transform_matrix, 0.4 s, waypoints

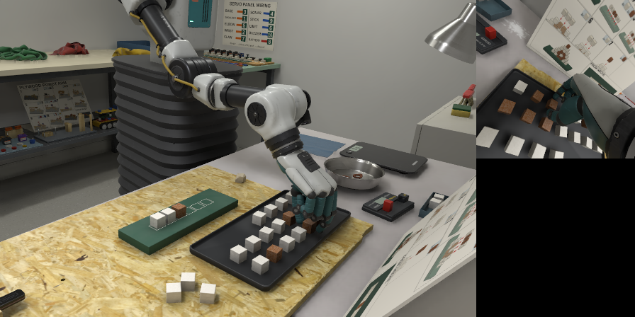R 700 -228 36, 0 0 -100, 99 10 0, 15, tips 16 26 124, 15 68 126, 6 44 74, -10 40 66, -21 40 59. Base. Camera 1059 -803 399, -65 67 -35, 70 71 6
matrix: -0.101 0.995 0.000 0.700 0.995 0.101 0.004 -0.228 0.004 0.000 -1.000 0.036; gripper: 0.015; thumb: 0.016 0.026 0.124; index: 0.015 0.068 0.126; middle: 0.006 0.044 0.074; ring: -0.010 0.040 0.066; little: -0.021 0.040 0.059
base: 0.000 0.000 0.000

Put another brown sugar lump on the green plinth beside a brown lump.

matrix: -0.100 0.995 0.001 0.699 0.995 0.100 0.004 -0.228 0.004 0.001 -1.000 0.035; gripper: 0.007; thumb: 0.015 0.031 0.124; index: 0.015 0.062 0.126; little: -0.021 0.040 0.060
